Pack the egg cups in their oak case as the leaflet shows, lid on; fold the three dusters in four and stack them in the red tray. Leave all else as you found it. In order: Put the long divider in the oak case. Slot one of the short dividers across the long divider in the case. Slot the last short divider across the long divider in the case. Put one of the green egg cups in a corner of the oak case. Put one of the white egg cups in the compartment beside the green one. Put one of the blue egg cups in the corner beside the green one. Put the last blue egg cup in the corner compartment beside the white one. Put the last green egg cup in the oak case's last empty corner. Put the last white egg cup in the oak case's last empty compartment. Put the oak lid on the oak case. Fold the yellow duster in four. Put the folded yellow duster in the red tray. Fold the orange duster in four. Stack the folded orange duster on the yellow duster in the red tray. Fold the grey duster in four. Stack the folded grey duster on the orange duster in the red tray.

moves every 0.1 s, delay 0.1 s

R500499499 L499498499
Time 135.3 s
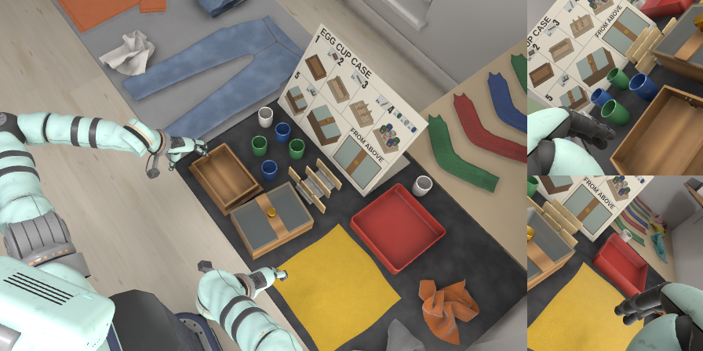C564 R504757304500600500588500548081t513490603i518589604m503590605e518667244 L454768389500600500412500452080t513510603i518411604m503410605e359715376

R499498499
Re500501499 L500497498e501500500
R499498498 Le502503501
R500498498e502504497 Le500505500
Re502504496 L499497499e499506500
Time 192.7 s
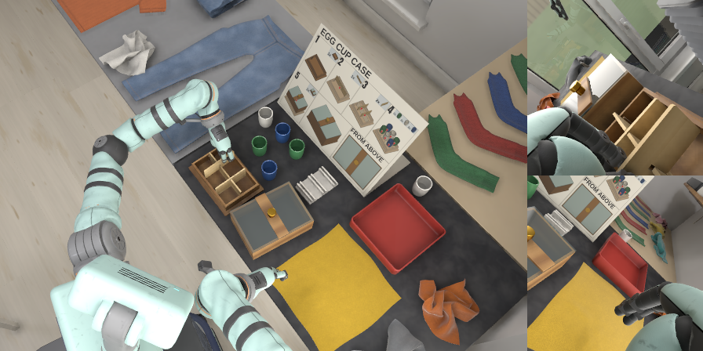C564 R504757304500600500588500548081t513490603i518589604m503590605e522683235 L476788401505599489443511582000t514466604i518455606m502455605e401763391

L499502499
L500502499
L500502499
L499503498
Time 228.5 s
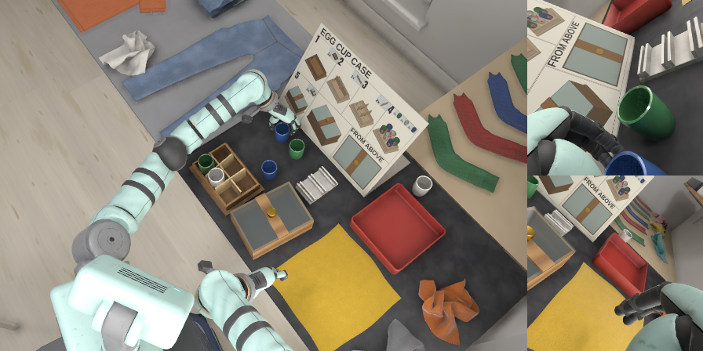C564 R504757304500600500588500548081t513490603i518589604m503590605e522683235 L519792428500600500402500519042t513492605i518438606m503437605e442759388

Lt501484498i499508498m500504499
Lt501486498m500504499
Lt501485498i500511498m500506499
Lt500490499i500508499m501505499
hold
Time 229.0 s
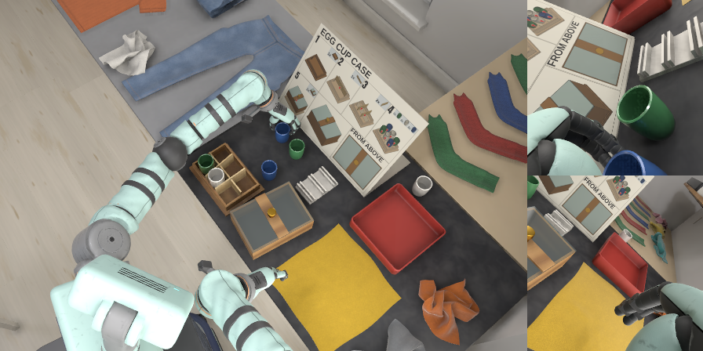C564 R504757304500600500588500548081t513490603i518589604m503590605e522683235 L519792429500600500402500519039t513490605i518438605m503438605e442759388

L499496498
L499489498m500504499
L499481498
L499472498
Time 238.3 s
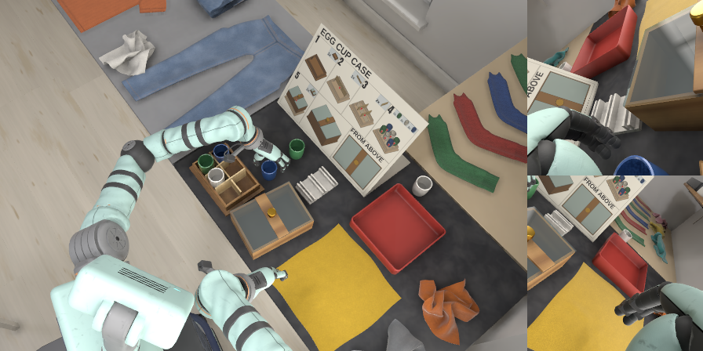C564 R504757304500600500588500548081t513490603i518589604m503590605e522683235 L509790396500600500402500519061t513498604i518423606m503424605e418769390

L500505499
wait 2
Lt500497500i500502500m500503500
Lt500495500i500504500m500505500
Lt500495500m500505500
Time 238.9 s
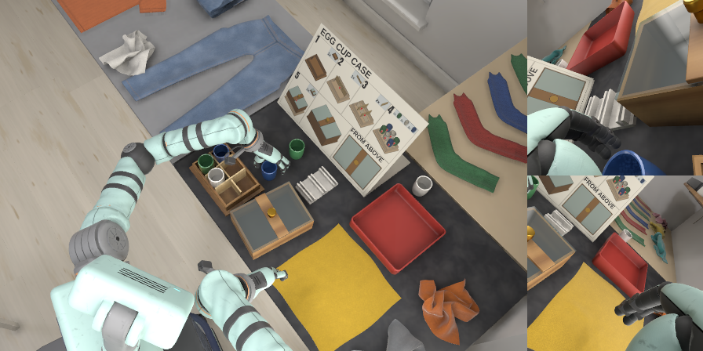C564 R504757304500600500588500548081t513490603i518589604m503590605e522683235 L509793396500600500402500519059t513497604i518424606m503425605e418770390

Lt500495500i500504500m500505500
Lt500495500i500504500m500505500
Lt500495500i500504500m500505500
Lt500495500i500504500m500505500
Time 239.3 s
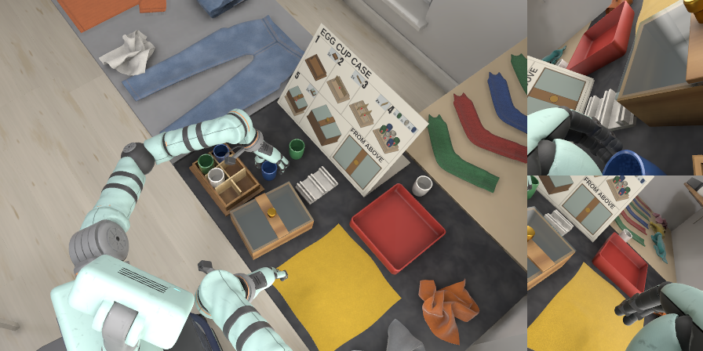C564 R504757304500600500588500548081t513490603i518589604m503590605e522683235 L509792396500600500402500519048t513491604i518429606m503432605e418770390

Lt500501500i500505500m500505500
Li500505500m500505500
Li500505500m500499500
Li500506500
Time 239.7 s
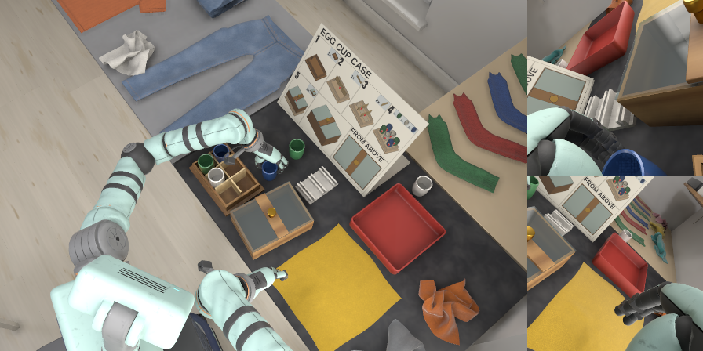C564 R504757304500600500588500548081t513490603i518589604m503590605e522683235 L509792396500600500402500519043t513491604i518434606m503436605e418770390

Li500506500m500498500
Lt500496500i500502500m500502500
Lt500490500i499504499m500504500
Lt501484498i499507498m500506499
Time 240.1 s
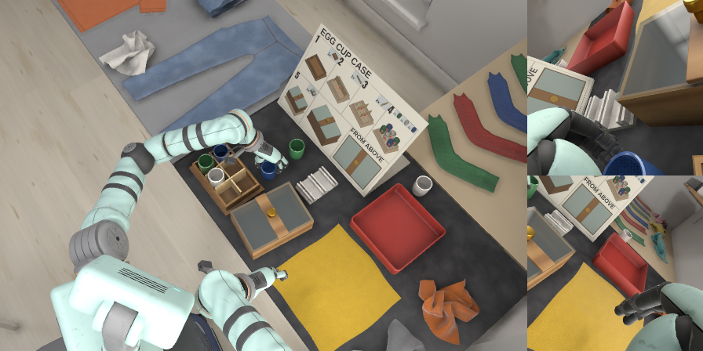C564 R504757304500600500588500548081t513490603i518589604m503590605e522683235 L509792396500600500402500519042t513492604i518438606m503435605e418770390

Lt501485498i499508498
Lt501485498i500511498m500506499
hold
hold
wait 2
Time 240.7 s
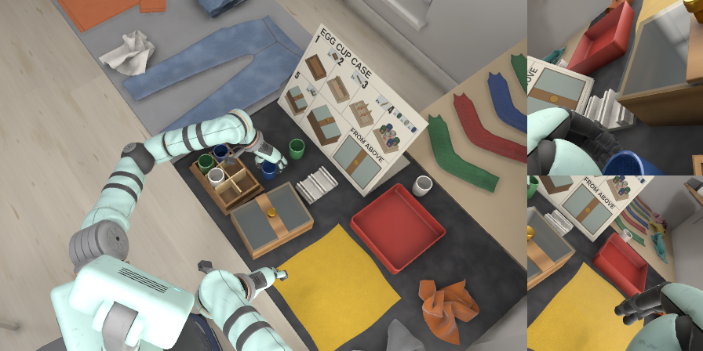C564 R504757304500600500588500548081t513490603i518589604m503590605e522683235 L509793396500600500402500519039t513489605i518438606m503437605e418770390

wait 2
L500490499
L500480499
L499471499
L499465499
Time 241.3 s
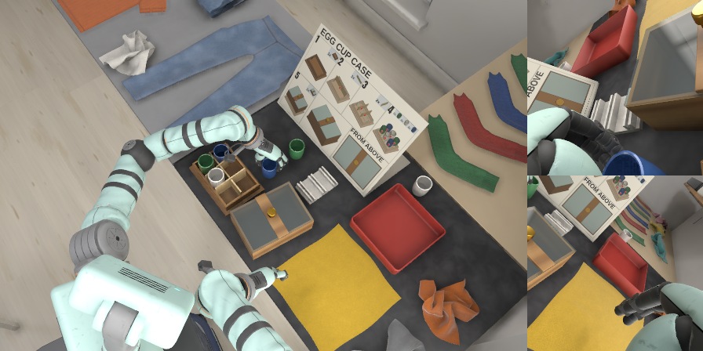C564 R504757304500600500588500548081t513490603i518589604m503590605e522683235 L509786396500600500402500519039t513489605i518438606m503437605e419766391

L499463499
L497465497
L490474492
L482484487
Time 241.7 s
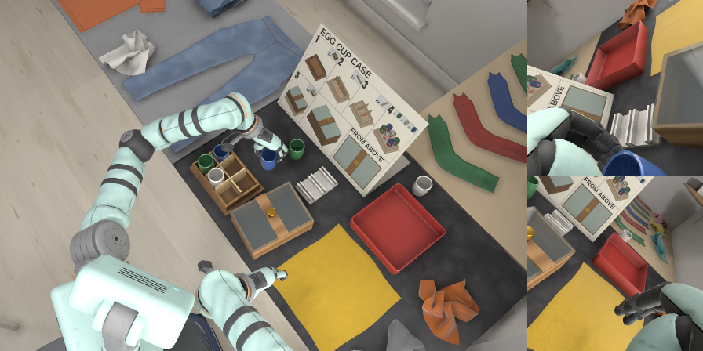C564 R505757304500600500588500548081t513490603i518589604m503590605e522683235 L507772395500600500402500519039t513489605i518438606m503437605e418757394

L475492484e478498501
L471496481
L469498480
L469499480
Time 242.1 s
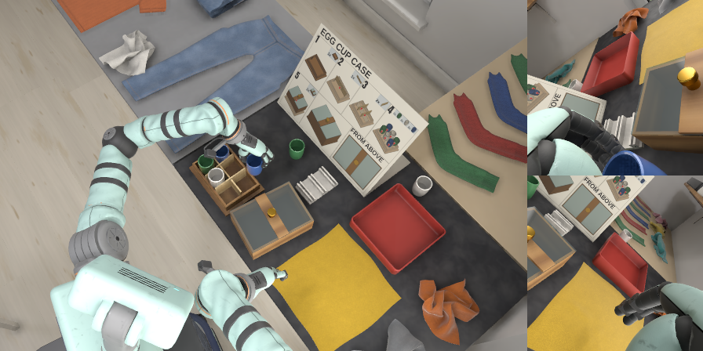C564 R504757304500600500588500548081t513490603i518589604m503590605e522683235 L495770387501600501402500519039t513489605i518438606m503437605e406755394

L470499480
L471499480e474500496
L473503482
L478508485
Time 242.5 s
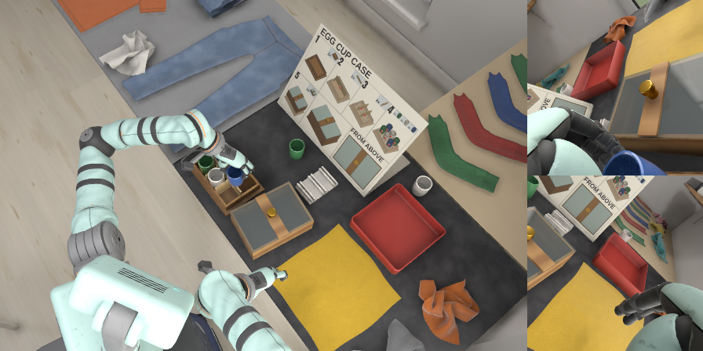C564 R504757304500600500588500548081t513490603i518589604m503590605e522683235 L484771380501600501402501519039t513489605i518438606m503437605e396754392

L487511491
L495512496
L499508499
L500502499
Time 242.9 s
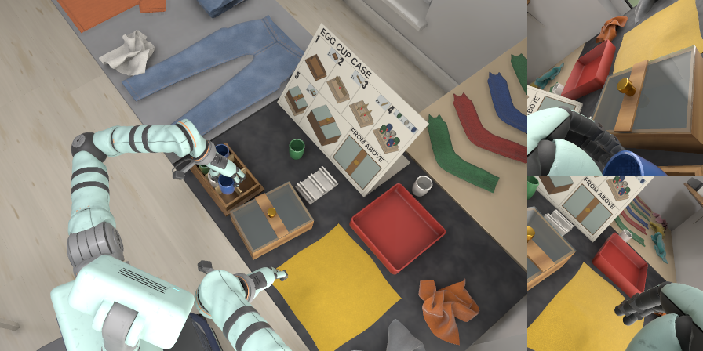C564 R504757304500600500588500548081t513490603i518589604m503590605e522683235 L480776377500600500402500519039t513489605i518438606m503437605e390758390

hold
hold
hold
L499499498
L498500497
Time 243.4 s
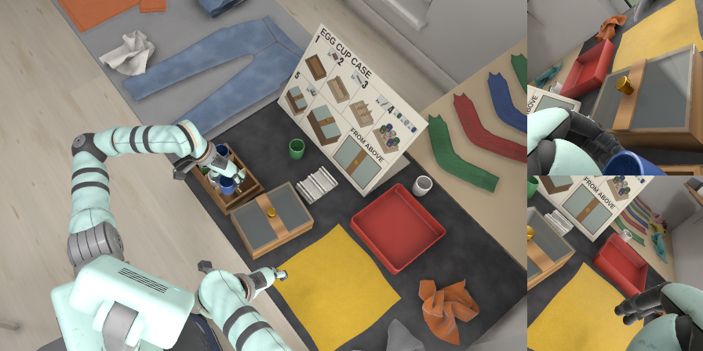C564 R504757304500600500588500548081t513490603i518589604m503590605e522683235 L480777377500600500402500519039t513489605i518438606m503437605e390758390

L498501497
L499503498
L500504499
L500503499
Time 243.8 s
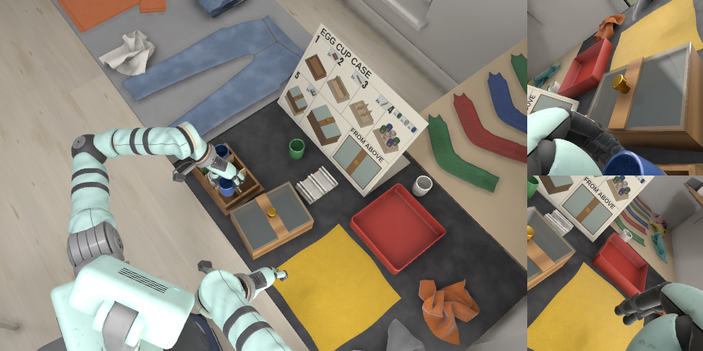C564 R504757304500600500588500548081t513490603i518589604m503590605e522683235 L480778377500600500402500519039t513489605i518438606m503437605e389759389

L499503499
L499503498
L499503498
L499504499
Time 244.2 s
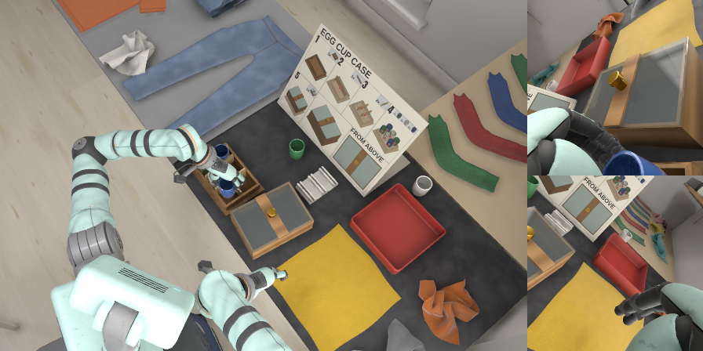C564 R504757304500600500588500548081t513490603i518589604m503590605e522683235 L480781376500600500402500519039t513489605i518438606m503437605e389761389

L499504499
L500503499
L500503499
L499503499e502510497
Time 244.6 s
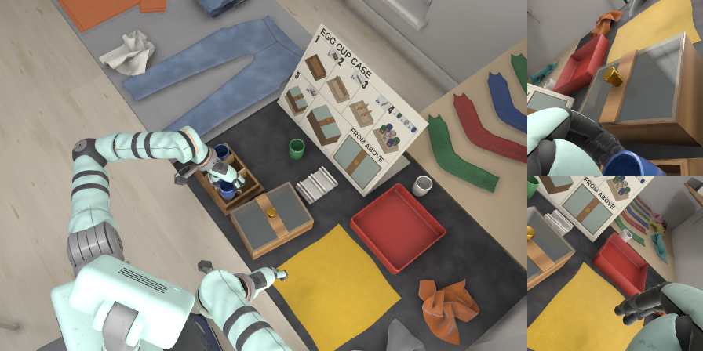C564 R504757304500600500588500548081t513490603i518589604m503590605e522683235 L480784377500600500402500519039t513489605i518438606m503437605e389763388

L499504498e502509497
L499504498
L499503499
L500503499
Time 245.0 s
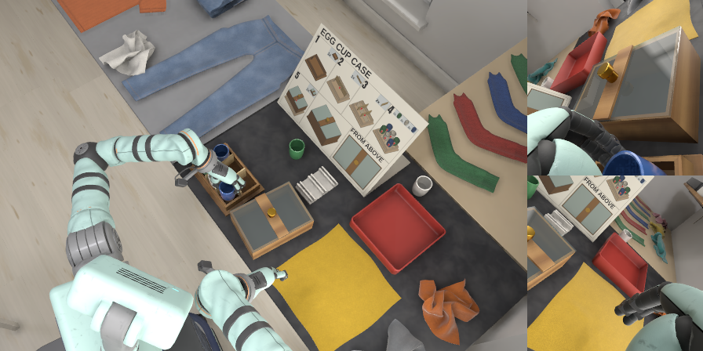C564 R504757304500600500588500548081t513490603i518589604m503590605e522683235 L480786377500600500402500519039t513489605i518438606m503437605e388766387

L500503499
L499503499
L499503499
L500502498
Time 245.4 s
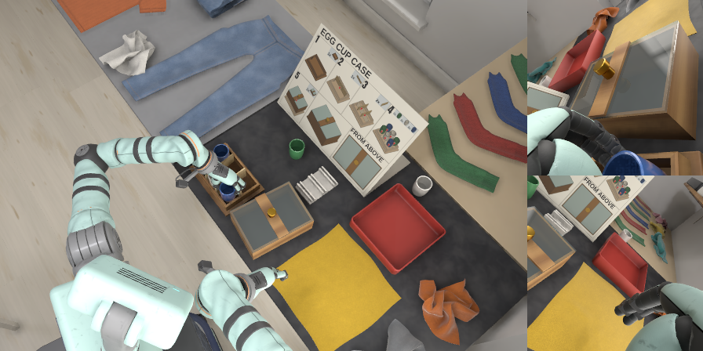C564 R504757304500600500588500548081t513490603i518589604m503590605e522683235 L480788377500600500402500519039t513489605i518438606m503437605e388767387

L500500498
L499499499
hold
hold
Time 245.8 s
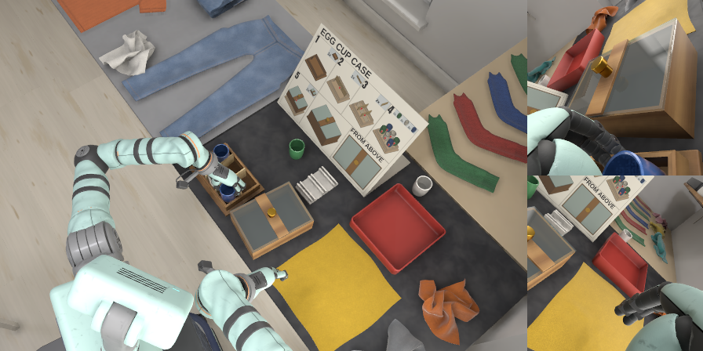C564 R504757304500600500588500548081t513490603i518589604m503590605e522683235 L480789377500600500402500519039t513489605i518438606m503437605e388768386

hold
Lt500492499i499505499m501503499
Lt501500500i500501500m500501500
Lt500501500i500499500m500499500
Lt500501500i500498500m500498500
Lt500501500i500497500m500497500
Lt500502500i500497500m500497500
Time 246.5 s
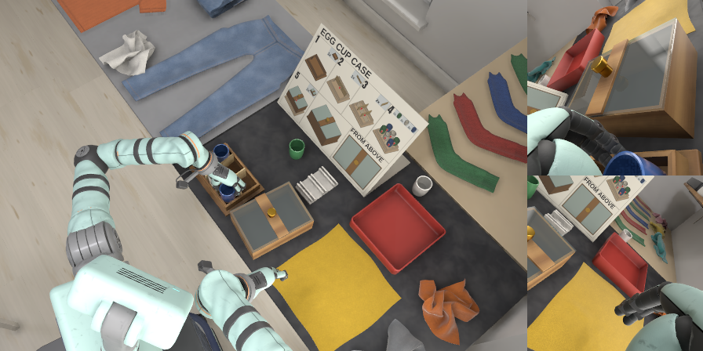C564 R504757304500600500588500548081t513490603i518589604m503590605e522683235 L480789377500600500402500519042t513491605i518437606m503436606e388768386

Lt500506500i500491500m500492500
Lt500505500
Lt500502500
Lt500498500
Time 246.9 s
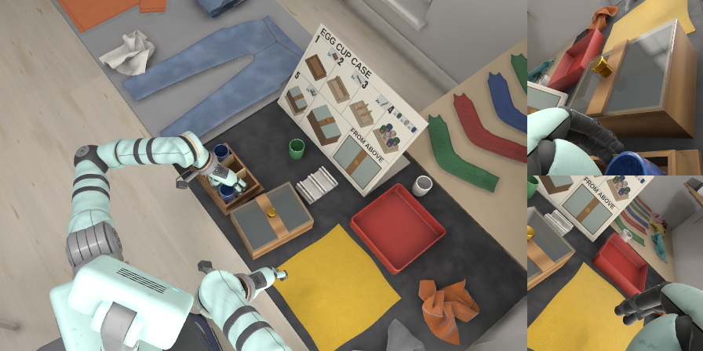C564 R504757304500600500588500548081t513490603i518589604m503590605e522683235 L480789377500600500402500519055t513496605i518428606m503428606e388768386

hold
hold
L500493499
L500488498
L499486498
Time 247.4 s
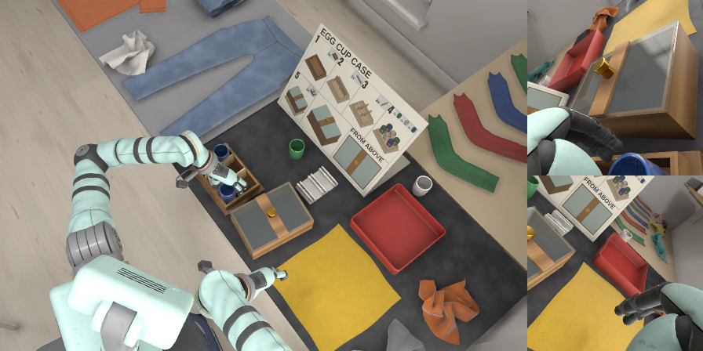C564 R504757304500600500588500548081t513490603i518589604m503590605e522683235 L480787377500600500402500519054t513494605i518427606m503428606e388767387

L499485499t499501500m500499500
L500483499
L502483501i500499500m500499500
L509486506t500501500
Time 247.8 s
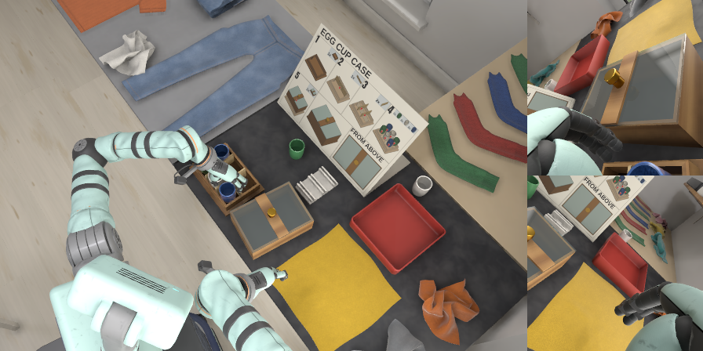C564 R504757304500600500588500548081t513490603i518589604m503590605e522683235 L480781377500600500402500519055t513495605i518427606m503427606e389762388

L518489512m500499500e521497507
L524493517
L526497519t500501500i500499500m500499500
L527498519
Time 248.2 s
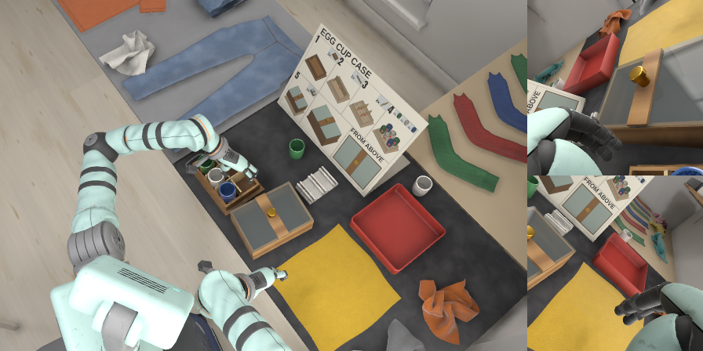C564 R504757304500600500588500548081t513490603i518589604m503590605e522683235 L488778383499600500402499519056t513495605i518426606m503426606e396760391

L527499518m500499500
L527499519e532509500
L527499519t500501500i500499500
L528499519501500499500
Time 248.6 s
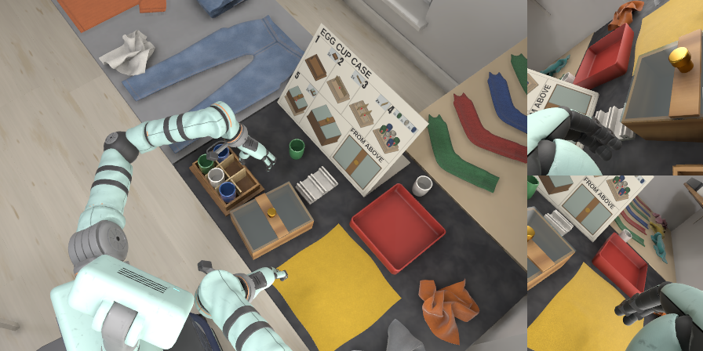C564 R504757304500600500588500548081t513490603i518589604m503590605e522683235 L500778392499600499402499519058t513496605i518426606m503425606e409761393

L528499519t500501500m500499500
L527499519
L527499519t500501500i500499500
L527499519
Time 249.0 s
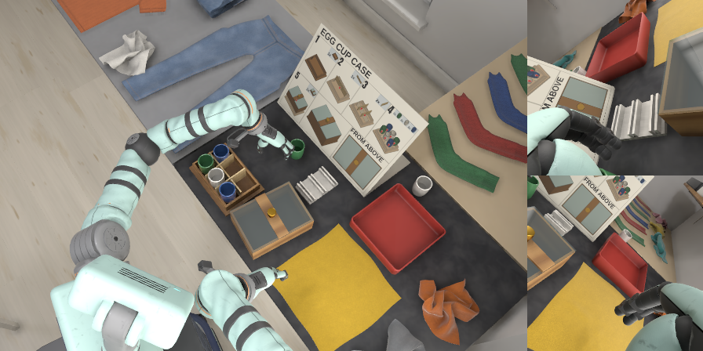C564 R504757304500600500588500548081t513490603i518589604m503590605e522683235 L513778402499600499402500520059t513497605i518425606m503425606e423761392

L528499519t500501500m500499500
L528499519
L526502518
L519510512
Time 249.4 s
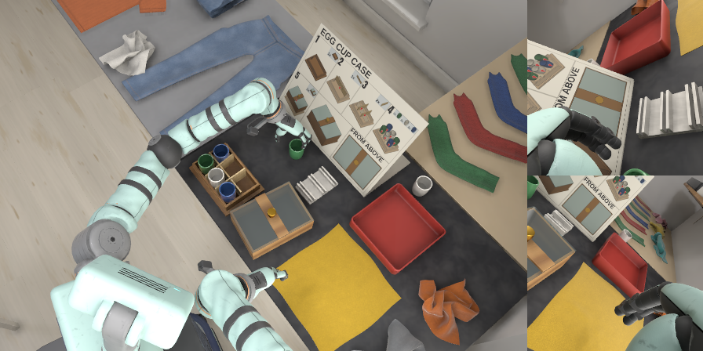C564 R504757304500600500588500548081t513490603i518589604m503590605e522683235 L525779411500600499402500520061t513497605i518424606m503424605e439759389

L511517506
L504518503
L500515500
L499512498
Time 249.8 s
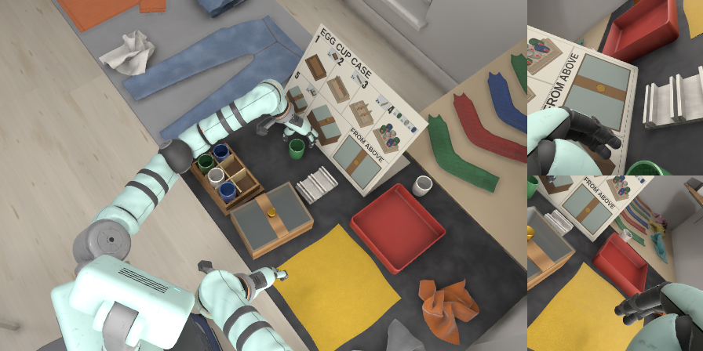C564 R504757304500600500588500548081t513490603i518589604m503590605e522683235 L529786414500600500402500519061t513497605i518424606m503424605e446759386

L500510498
L500510499
L499508499
L499504498
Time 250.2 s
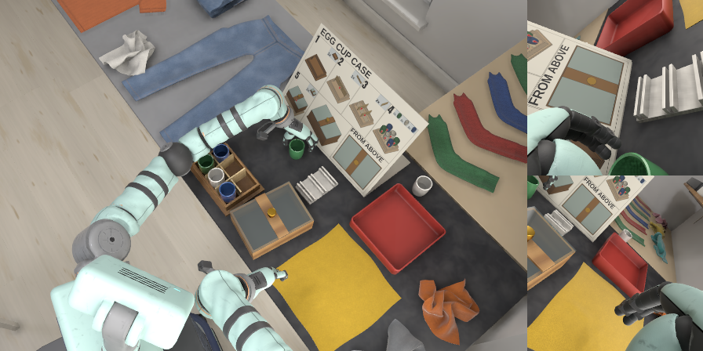C564 R504757304500600500588500548081t513490603i518589604m503590605e522683235 L530792414500600500402500519061t513497605i518424606m503424605e445762386

L499500498
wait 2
Lt500496500i500503500m500505500
hold
Lt500496500i500503500m500505500
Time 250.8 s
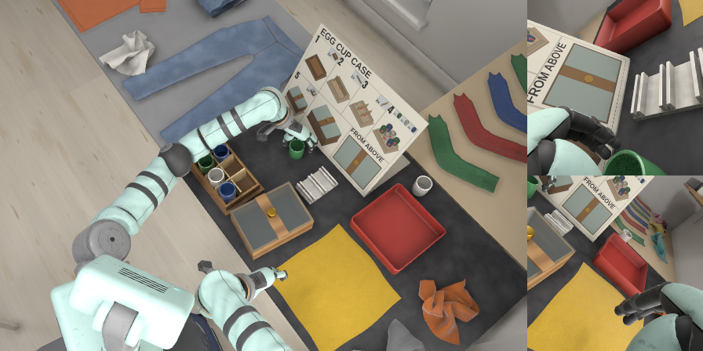C564 R504757304500600500588500548081t513490603i518589604m503590605e522683235 L530793414500600500402500519057t513496605i518425606m503426606e445763386

Lt500496500i500503500m500505500
Lt500496500i500503500m500505500
Lt500496500i500503500m500505500
Lt500496500i500504500m500505500
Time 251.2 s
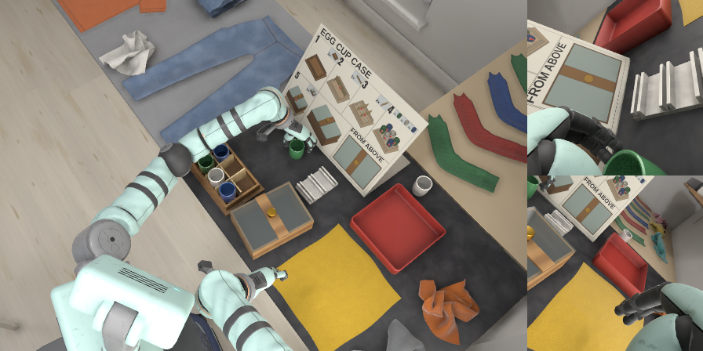C564 R504757304500600500588500548081t513490603i518589604m503590605e522683235 L530793414500600500402500519049t513492605i518429606m503431606e445763386

Lt500501500m500506500
Li500504500m500506500
Li500505500m500503500
Li500506500m500500499
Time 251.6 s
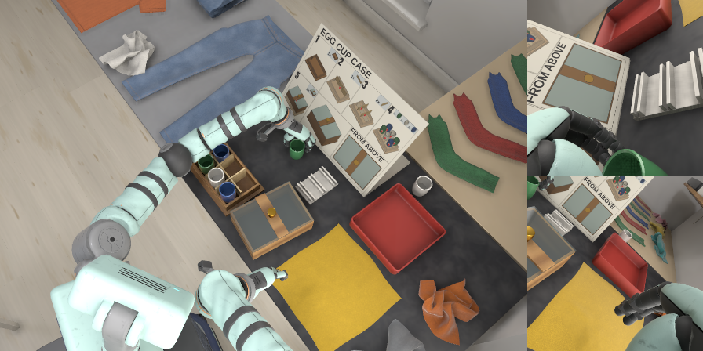C564 R504757304500600500588500548081t513490603i518589604m503590605e522683235 L530793414500600500402500519044t513492605i518433606m503438606e445763386

Li500506500
Li500506500
Lt500497500i500503499m500501500
Lt500491500i499505499m500503500
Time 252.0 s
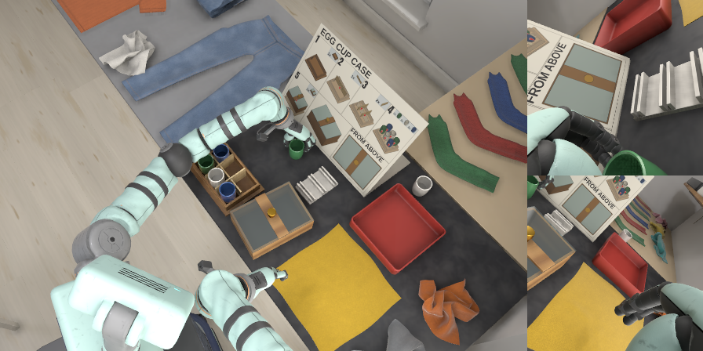C564 R504757304500600500588500548081t513490603i518589604m503590605e522683235 L530793414500600500402500519042t513493605i518438606m503437605e445763386

Lt501485499i499507498m500505499
Lt501485498i499509498
Lt501485498i500511498m501505499
hold
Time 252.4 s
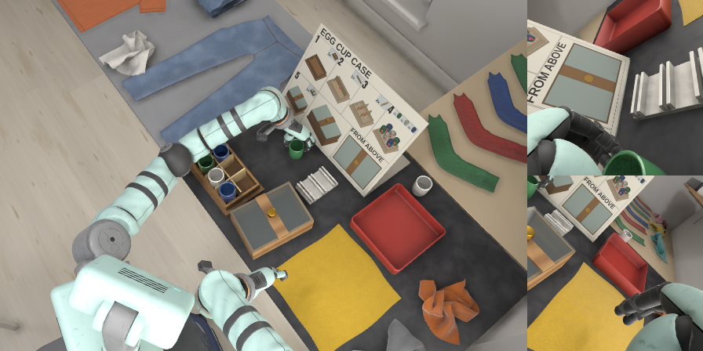C564 R504757304500600500588500548081t513490603i518589604m503590605e522683235 L529793414500600500402500519039t513491605i518439605m503439605e445763386

hold
L499489498m500505499
L499480498
L499471499
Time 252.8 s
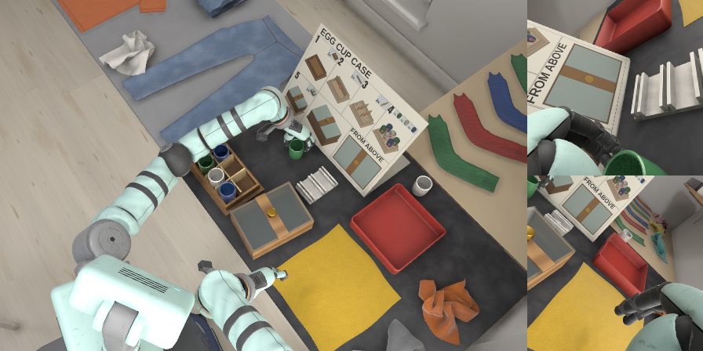C564 R504757304500600500588500548081t513490603i518589604m503590605e522683235 L530791414500600500402500519039t513491605i518439606m504439605e445762386

L499466499
L499464498
L498465497
L492472493
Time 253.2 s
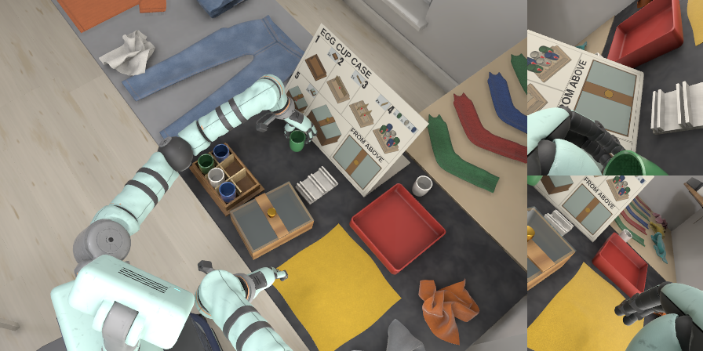C564 R504757304500600500588500548081t513490603i518589604m503590605e522683235 L529778414500600500402500519039t513491605i518439606m503439605e446756387

L484482487
L477491483
L473496480
L471498478
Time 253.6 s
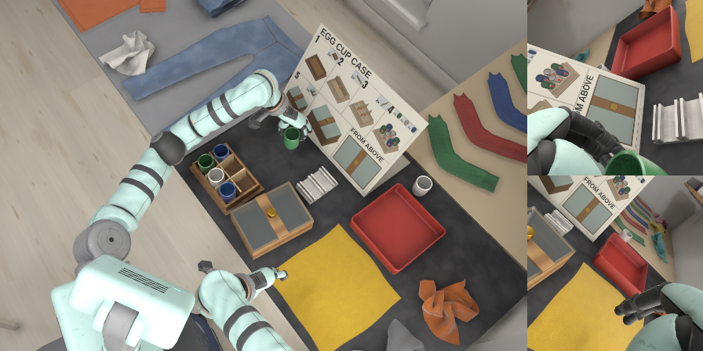C564 R504757304500600500588500548081t513490603i518589604m503590605e522683235 L524770410500600501402500519039t513491605i518439606m503439605e439755390

L471498478
L471498478e472507504
L471499478
L471499479
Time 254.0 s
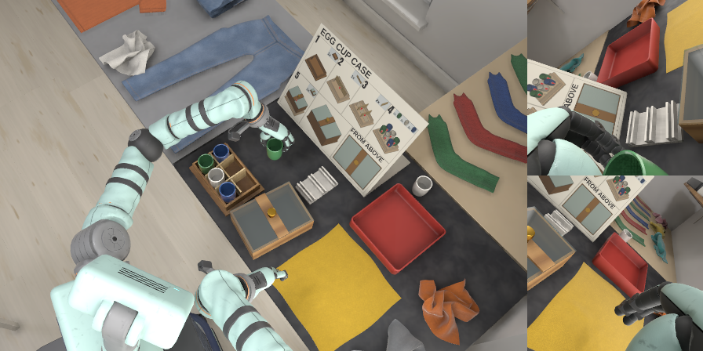C564 R504757304500600500588500548081t513490603i518589604m503590605e522683235 L510770399501600501402500519039t513491605i518439606m503439605e421758393

L471498478
L471498478
L472499479
L476504482
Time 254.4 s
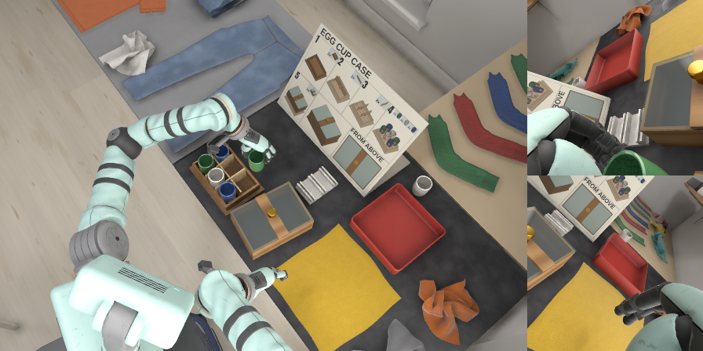C564 R504757304500600500588500548081t513490603i518589604m503590605e522683235 L497770390501600501402501519039t513491605i518439606m503439605e407756394

L481509485e482508497
L489512491
L496513497
L499507499
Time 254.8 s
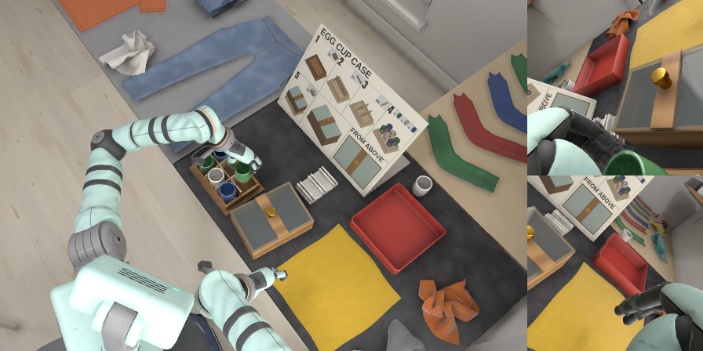C564 R504757304500600500588500548081t513490603i518589604m503590605e522683235 L491774385501600500402500519039t513491605i518439606m503439605e401759393

hold
L499498498
hold
hold
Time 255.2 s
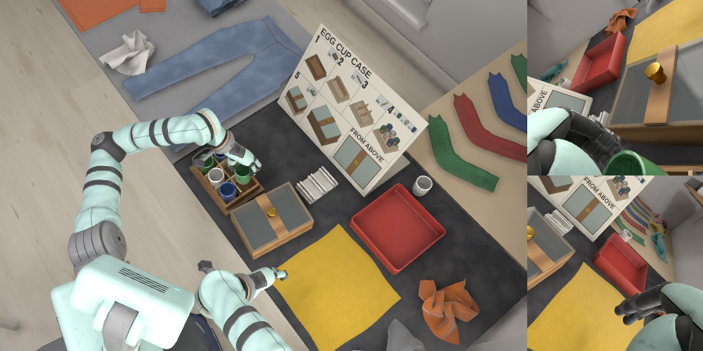C564 R504757304500600500588500548081t513490603i518589604m503590605e522683235 L491776385500600500402500519039t513491605i518439606m503439605e401760392

L500499499
L500500499
L500502499
L500503499
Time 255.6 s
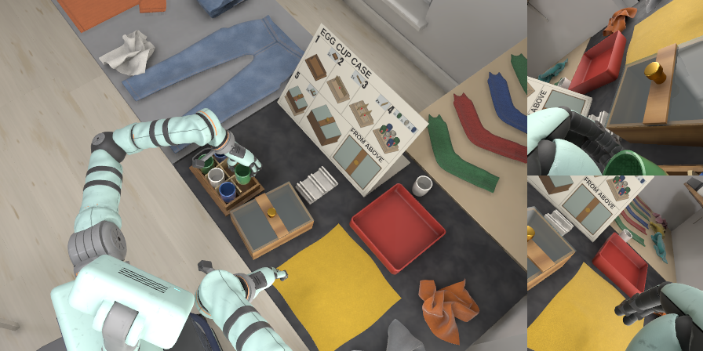C564 R504757304500600500588500548081t513490603i518589604m503590605e522683235 L491777385500600500402500519039t513491605i518439606m503439605e401760392

L499503498
L499504498
L499504499
L500503499
